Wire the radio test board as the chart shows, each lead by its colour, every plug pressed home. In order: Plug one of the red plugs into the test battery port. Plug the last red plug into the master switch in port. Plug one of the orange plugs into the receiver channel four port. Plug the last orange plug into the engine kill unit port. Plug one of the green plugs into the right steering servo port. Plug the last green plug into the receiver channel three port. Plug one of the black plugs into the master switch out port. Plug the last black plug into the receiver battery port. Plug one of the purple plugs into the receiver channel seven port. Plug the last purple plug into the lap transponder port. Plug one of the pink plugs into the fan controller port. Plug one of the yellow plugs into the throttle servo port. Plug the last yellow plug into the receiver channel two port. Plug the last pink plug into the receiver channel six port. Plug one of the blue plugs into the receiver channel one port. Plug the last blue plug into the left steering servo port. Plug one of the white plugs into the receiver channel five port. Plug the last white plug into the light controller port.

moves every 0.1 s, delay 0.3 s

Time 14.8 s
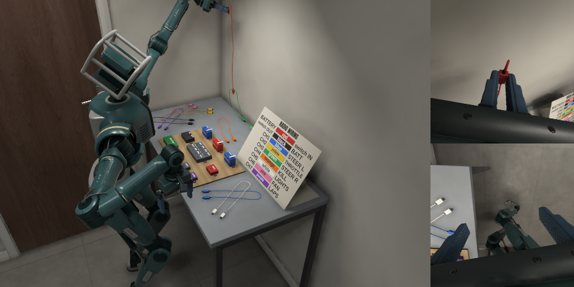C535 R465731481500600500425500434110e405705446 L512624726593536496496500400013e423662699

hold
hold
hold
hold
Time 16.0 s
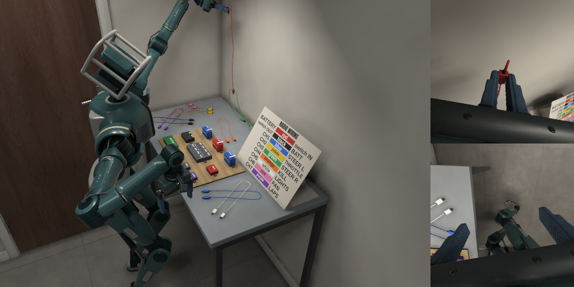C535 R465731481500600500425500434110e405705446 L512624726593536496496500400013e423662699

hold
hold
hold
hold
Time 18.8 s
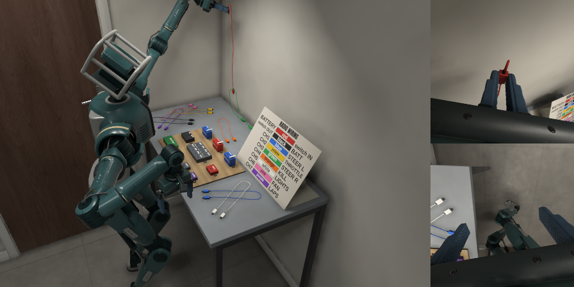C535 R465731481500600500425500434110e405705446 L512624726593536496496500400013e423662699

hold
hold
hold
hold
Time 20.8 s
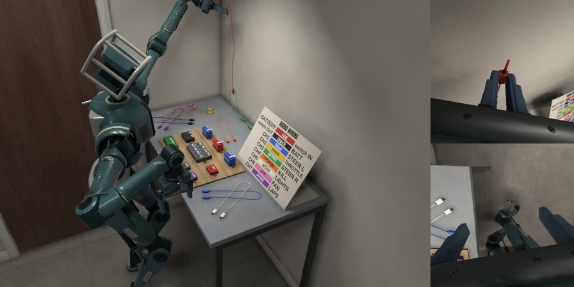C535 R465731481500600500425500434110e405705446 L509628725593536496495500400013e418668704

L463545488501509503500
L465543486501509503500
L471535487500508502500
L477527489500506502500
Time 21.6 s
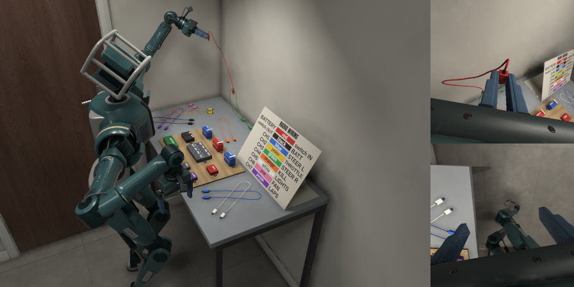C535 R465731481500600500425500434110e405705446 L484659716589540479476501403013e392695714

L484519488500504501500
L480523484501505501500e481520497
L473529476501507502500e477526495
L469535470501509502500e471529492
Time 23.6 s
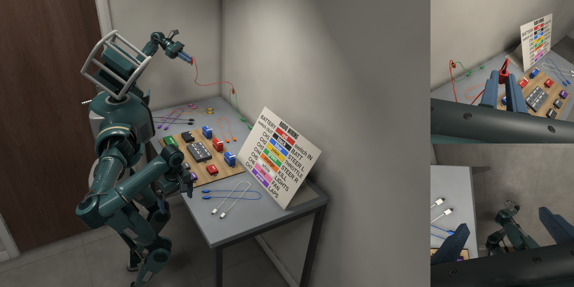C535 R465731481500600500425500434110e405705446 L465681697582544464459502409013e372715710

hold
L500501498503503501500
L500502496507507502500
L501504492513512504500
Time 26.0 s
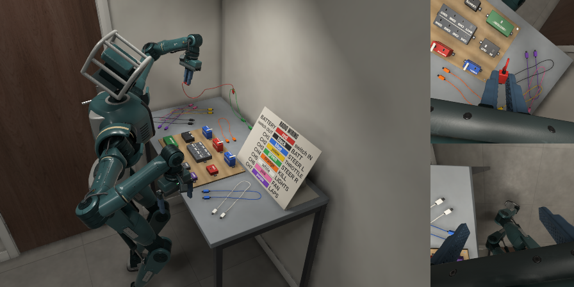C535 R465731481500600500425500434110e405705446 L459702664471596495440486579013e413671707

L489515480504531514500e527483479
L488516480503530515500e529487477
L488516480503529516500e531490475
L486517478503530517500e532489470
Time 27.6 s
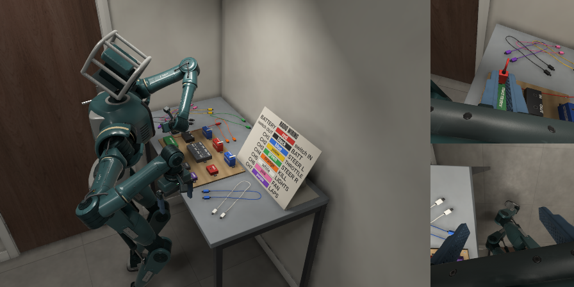C535 R465731481500600500425500434110e405705446 L435750636459544580589500546013e469679652

L499516504
L500507501
hold
L500500500500501500500
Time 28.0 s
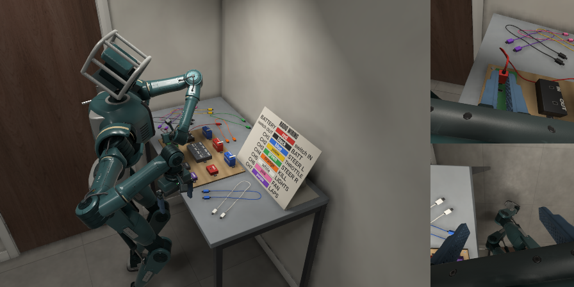C535 R465731481500600500425500434110e405705446 L435761639459545580589500546013e471689651

hold
hold
hold
hold
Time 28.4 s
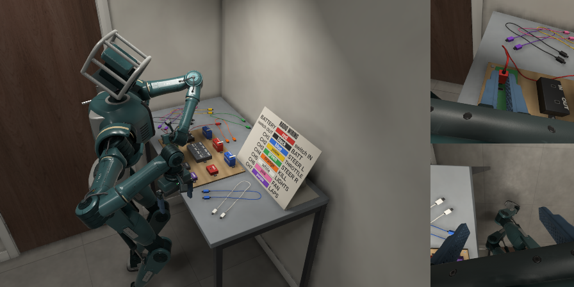C535 R465731481500600500425500434110e405705446 L435761639460545580589500545013e471690651

hold
hold
hold
hold
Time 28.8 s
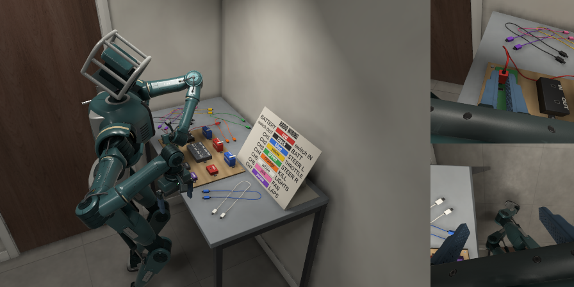C535 R465731481500600500425500434110e405705446 L435761639460545580589500545013e471689651

hold
hold
hold
hold
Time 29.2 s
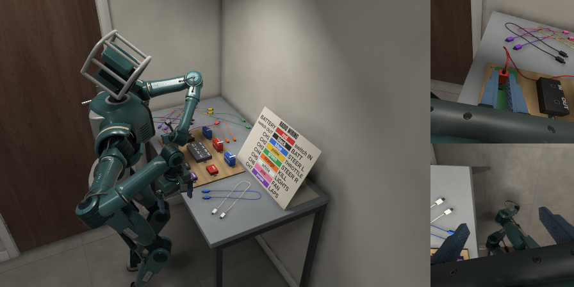C535 R465731481500600500425500434110e405705446 L435761639460545580589500545013e471689651

hold
hold
hold
hold
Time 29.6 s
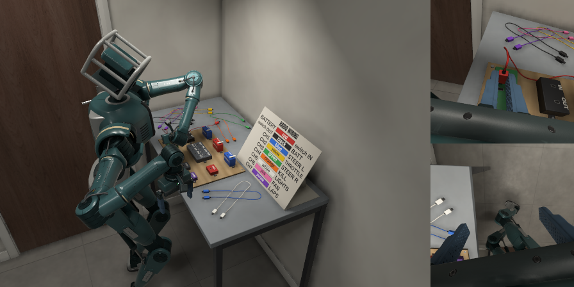C535 R465731481500600500425500434110e405705446 L435761639460545580589500545013e471689651

hold
hold
hold
hold
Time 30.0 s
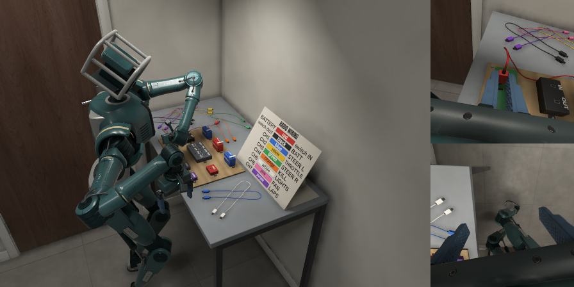C535 R465731481500600500425500434110e405705446 L435761639460545580589500545013e471689651

hold
hold
hold
hold
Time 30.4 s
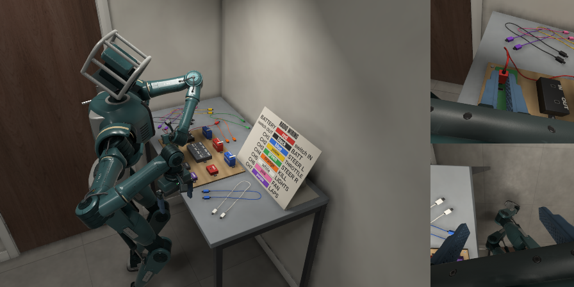C535 R465731481500600500425500434110e405705446 L435761639460545580589500545013e471689651

hold
hold
hold
hold
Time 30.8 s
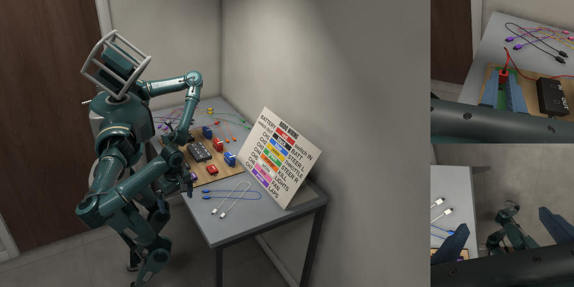C535 R465731481500600500425500434110e405705446 L435761639460545580589500545013e471689651

hold
hold
hold
hold
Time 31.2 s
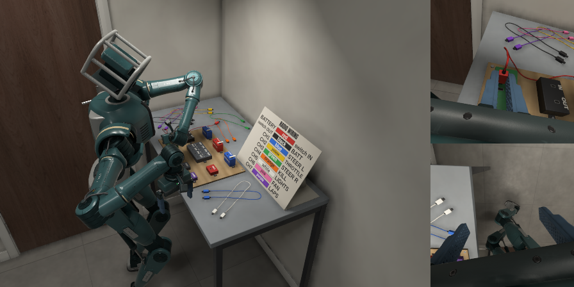C535 R465731481500600500425500434110e405705446 L435761639460545580589500545013e471689651

hold
hold
hold
hold
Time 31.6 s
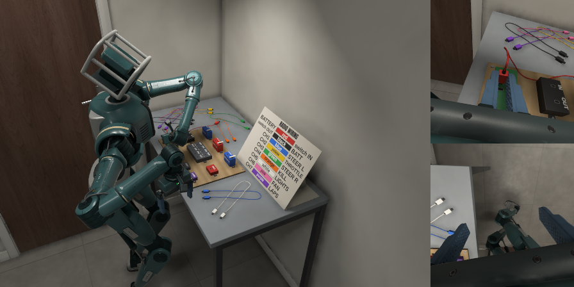C535 R465731481500600500425500434110e405705446 L435761639460545580589500545013e471689651

hold
hold
hold
L502504500
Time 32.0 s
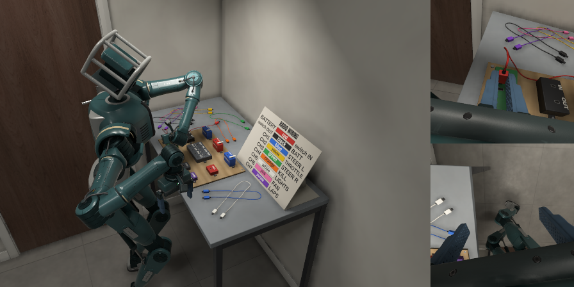C535 R465731481500600500425500434110e405705446 L435761639460545580589500545013e471689651

L504508501
L504509501
L502507500
L500505500
L500505500
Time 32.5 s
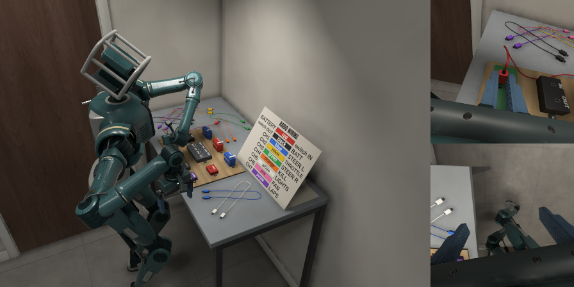C535 R465731481500600500425500434110e405705446 L436763639460545580589500545013e471691651

L500505500
L500505500
L500505499
L500505499
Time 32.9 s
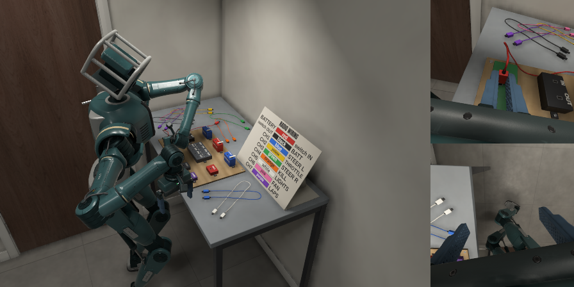C535 R465731481500600500425500434110e405705446 L436766639460545580589500545013e472693651

L500505500499500500500
hold
hold
L500504500
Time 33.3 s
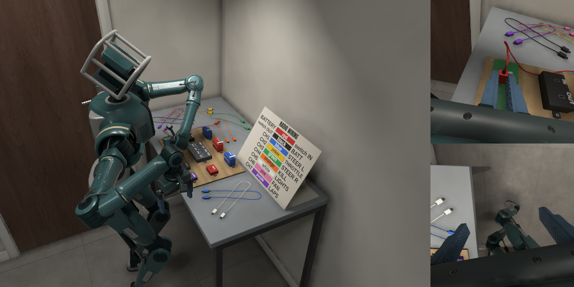C535 R465731481500600500425500434110e405705446 L436767639460543581589500545013e472694650

hold
hold
hold
hold
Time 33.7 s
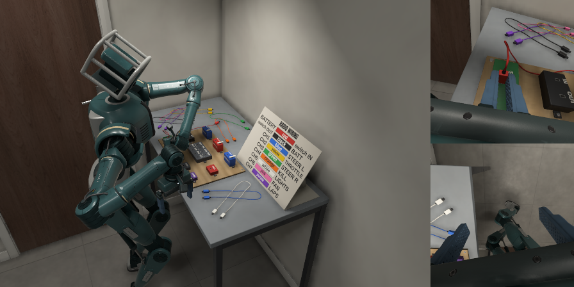C535 R465731481500600500425500434110e405705446 L436768639460544581589500545013e472695650

L500503499
L500504499
L500505500
L500505500
L500506500
hold
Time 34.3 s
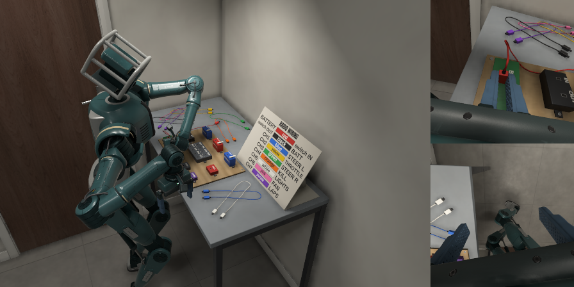C535 R465731481500600500425500434110e405705446 L436768639460543581589500545013e472695650

L500507500
hold
hold
hold
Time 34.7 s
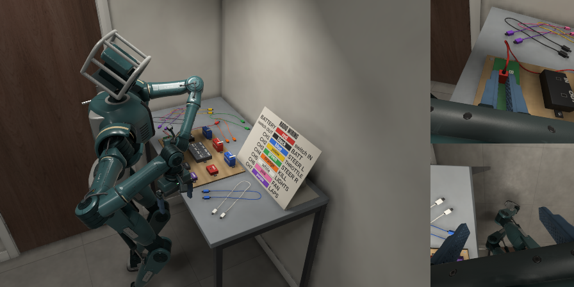C535 R465731481500600500425500434110e405705446 L436768639460542581589500545013e472696649

hold
hold
L500499500499500500500
L500497500498500499500
L500497500498499499500
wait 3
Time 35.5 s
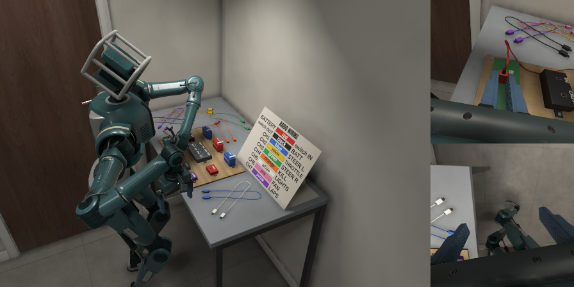C535 R465731481500600500425500434110e405705446 L436768639460545580589500545013e472695651

L500501499
L500503499
hold
L500501499
hold
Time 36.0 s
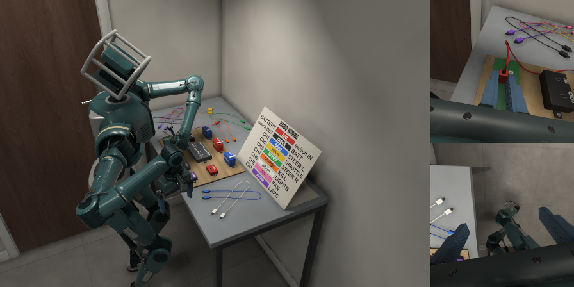C535 R465731481500600500425500434110e405705446 L436768639459543581589500545013e472695650

hold
L500500499499500500512
hold
hold
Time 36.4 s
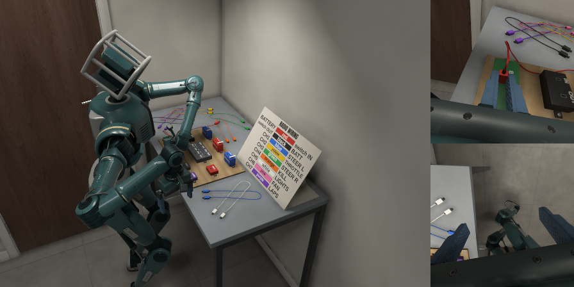C535 R465731481500600500425500434110e405705446 L436768639459544580589500545013e472695650

hold
L502500497
L505499491
R500500500 L509493481
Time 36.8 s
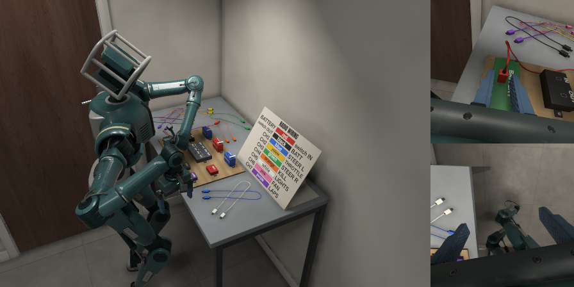C535 R465731481500600500425500434110e405705446 L436768639459544580589500545025e472695650

L514483472500500499500
L515470475501499492500e499475484
L510457490503498482500e493455494
L510456508503497474500e487447510
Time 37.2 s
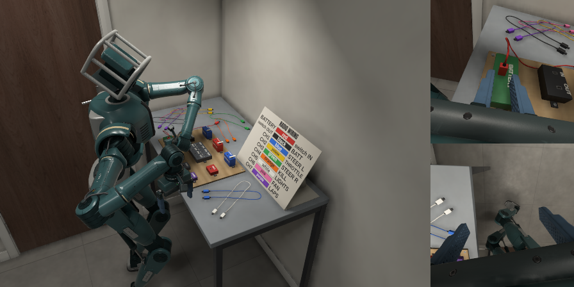C535 R465731481500600500425500434110e405705446 L440764632460545580589500545025e472694646

L516464522502496469500e481448522
L524475531501495467500e478454529
L528487536500494467500e476464532
L530494538499492467500
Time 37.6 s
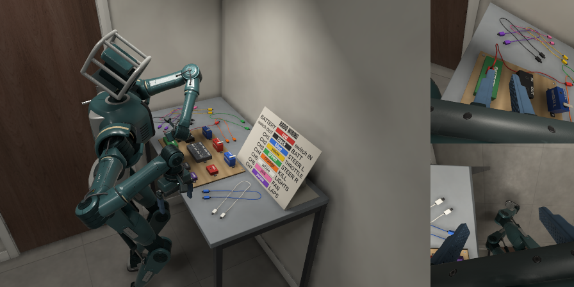C535 R465731481500600500425500434110e405705446 L447746635476555580579463549025e467673649

L531497538497492467500
L531498538495492467500
L532499538494491468500
L533501538492491469500
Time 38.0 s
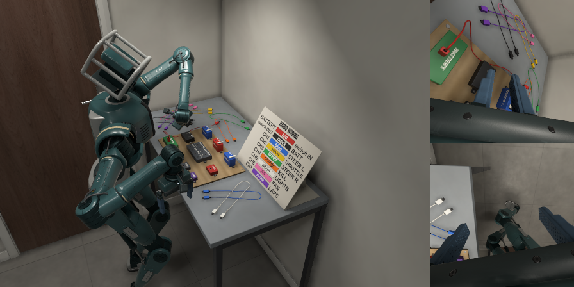C535 R465731481500600500425500434110e405705446 L459743651497564577546433558025e457661664

L533501538490491469500e467513553
L532503538488490469500e463532562
L530506539487489470500e459547563
L529510538486489471500e456555555
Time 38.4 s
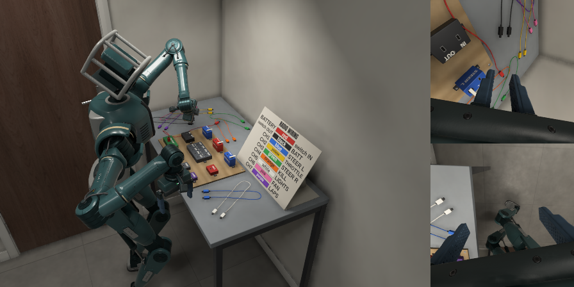C535 R465731481500600500425500434110e405705446 L473743667518570570504429570025e443661684

L527514537485489471500e453557544
L525521535483489472500e454555532
L523526533482489474500e456548523
L521530530482489476500
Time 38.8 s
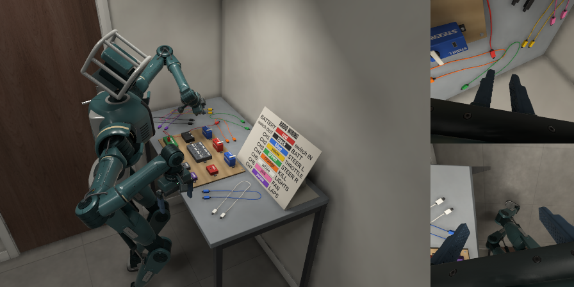C535 R465731481500600500425500434110e405705446 L484746681535572560469448580025e425682707

L520533526481490478500
L515530518484493483500
L508524511490496490500e490512503
L504515505496498495500
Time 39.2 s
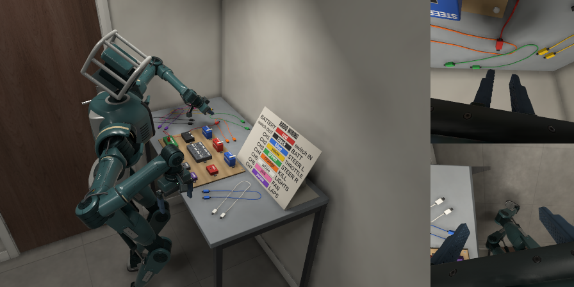C535 R465731481500600500425500434110e405705446 L493758694552570548443487581025e409697713

hold
L500502500
hold
hold
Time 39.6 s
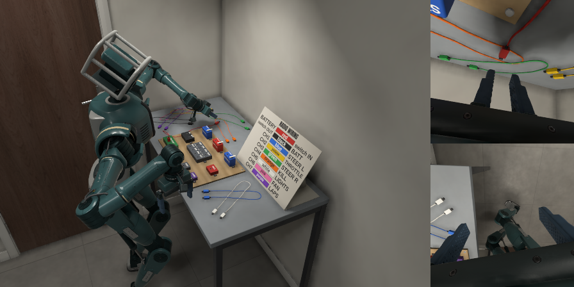C535 R465731481500600500425500434110e405705446 L495765697557569544439500579025e407700714

L504506502500503500500
L507513504500506499500
L508520504501508498500
L506524504501509498500
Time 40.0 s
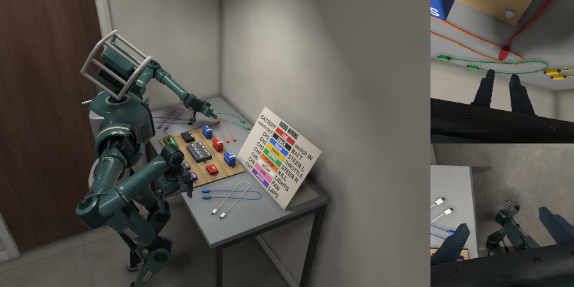C535 R465731481500600500425500434110e405705446 L496766697558569543440500580025e407700714

L504522502
L501516501500502500500e502506499
L500510500
L500505500
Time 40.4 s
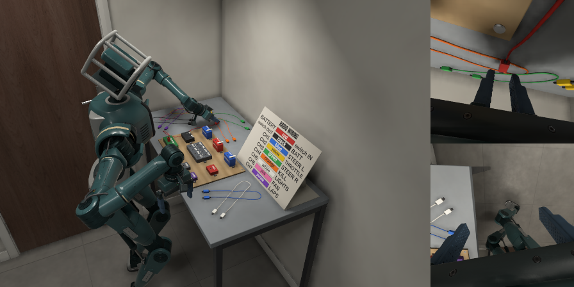C535 R465731481500600500425500434110e405705446 L499776699564567538449500586025e408702714

hold
hold
L500502500500500500475
hold
hold
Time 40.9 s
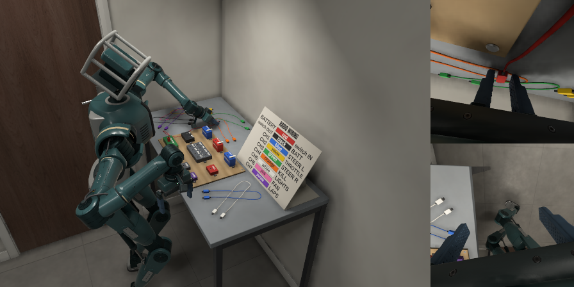C535 R465731481500600500425500434110e405706446 L498777699564567538449500586025e408704714

hold
hold
hold
hold
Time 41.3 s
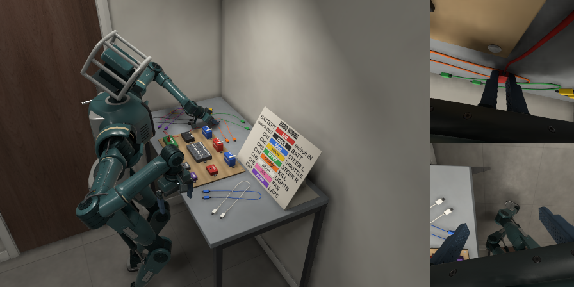C535 R465731481500600500425500434110e405706446 L499777699565567537449501586013e408704714

hold
L498494500
L496485499502501503500
L494472495508503508500
L491463493516506515500
L489460490520509521500
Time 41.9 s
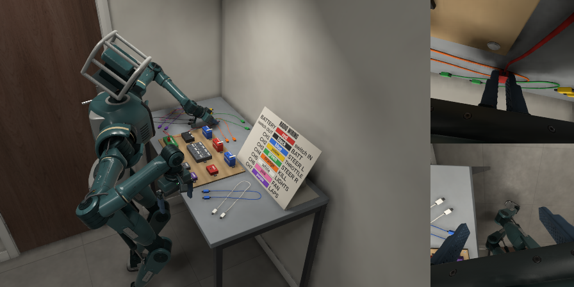C535 R465731481500600500425500434110e405706446 L497773699563568538450497587013e407703714

L487461489522510525500
L485463487522511528500
L483465484520511529500
L481469482518511530500
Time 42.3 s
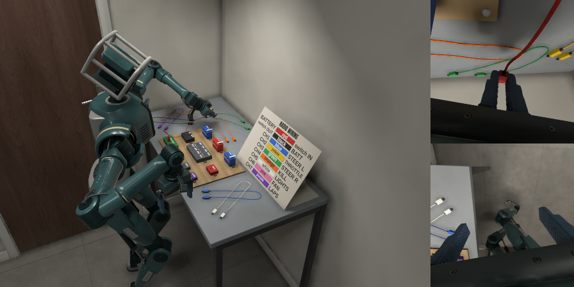C535 R465731481500600500425500434110e405706446 L493759695549572549465464587013e410699713

L477475480517511531500
L473482476515512532500
L471490473513512533500e536476479
L471496472510511533500e538467471
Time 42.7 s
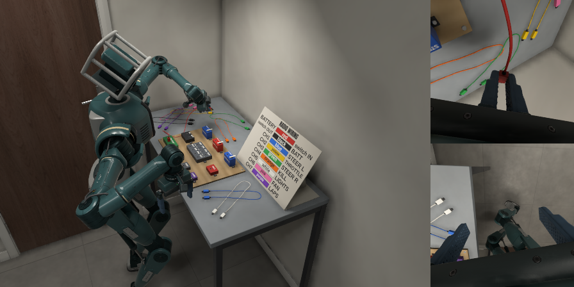C535 R465731481500600500425500434110e405706446 L484745686523574563508434574013e423691709

L471499471509510534500e539464465
L471500470507510535500e537471462
L472501469505510535500e535477460
L473504469502509535500e532488463
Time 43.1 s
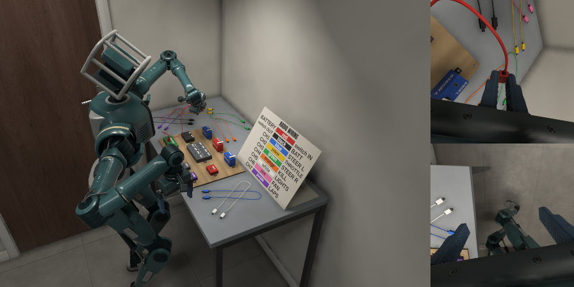C535 R465731481500600500425500434110e405705446 L473743675502571571547437562013e438679698

L474509470500508536500e531497462
L478521478499507535500e529507467
L484532487497507532500e526522475
L490538497497504522500e518530489
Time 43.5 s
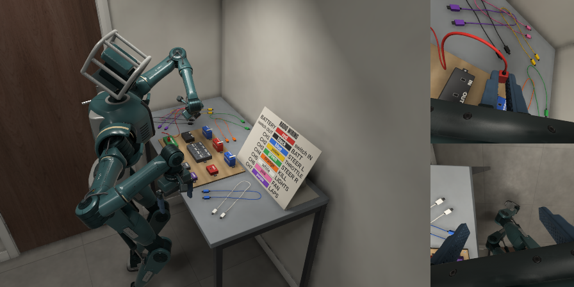C535 R465731481500600500425500434110e405705446 L461746660475561575583474550013e452673682

L494538503498502511500e512530494
L497527504499501504500e506518498
L498515502
L499506501
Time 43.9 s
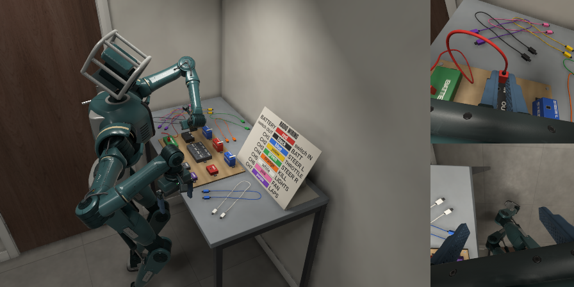C535 R465731481500600500425500434110e405705446 L457761659462555575589500546013e461684675

hold
hold
hold
L502501500
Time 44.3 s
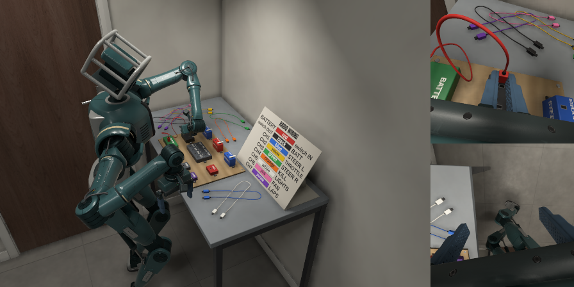C535 R465731481500600500425500434110e405705446 L456764660462555574589500545013e462686675

L505504500
L505506500
L502507500
L500507500
L500507500
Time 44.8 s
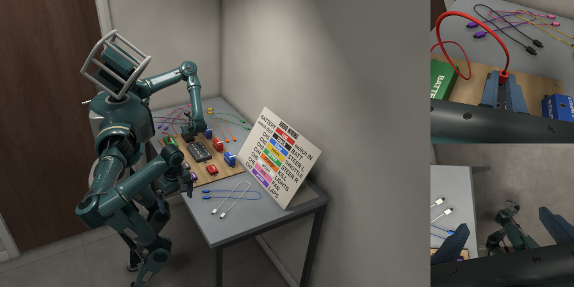C535 R465731481500600500425500434110e405705446 L458765660462555574589500546013e462687674

L500507500
L500508500499500499500
L500508500
hold
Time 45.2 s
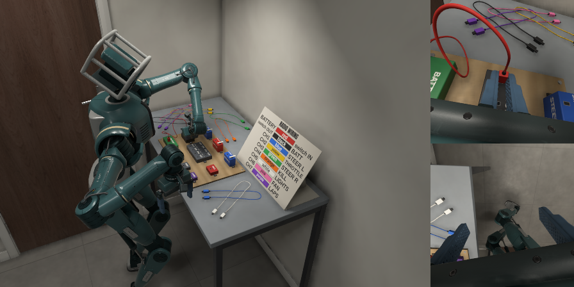C535 R465731481500600500425500434110e405705446 L458768660462554575589500545013e463689674

hold
L501505500
L501506500
hold
L500507500
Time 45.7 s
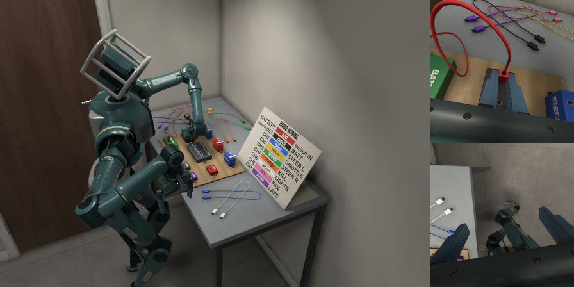C535 R465731481500600500425500434110e405705446 L458769660462555575589500545013e463690673

hold
hold
L501500500499500500500
L501499500498500499500
hold
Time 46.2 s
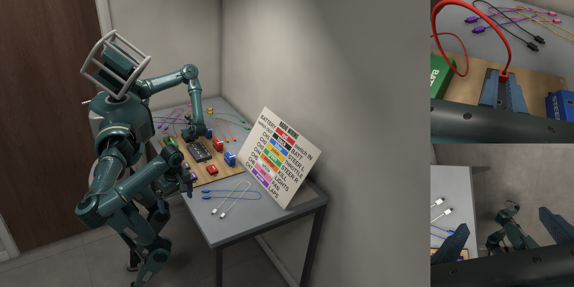C535 R464731481500600500425500434110e405705446 L458769660462554575589500545013e464690673

hold
hold
hold
L501499500500500500512
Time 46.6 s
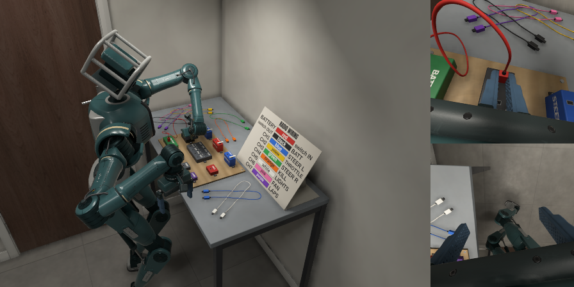C535 R465731481500600500425500434110e405705446 L458769660462556574589500546013e463690674

hold
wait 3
L500500499
hold
hold
